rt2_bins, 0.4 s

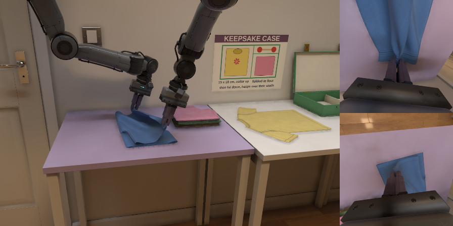R 355 -116 84, -29 14 -94, -84 43 33, 4. L 411 177 53, -29 15 -94, -84 42 33, 9. Base. Camera -261 -843 455, 62 71 -33, 76 -66 1

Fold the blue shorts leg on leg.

0 132 126 119 131 132 126 250 130 127 124 129 131 128 232 128 128 128
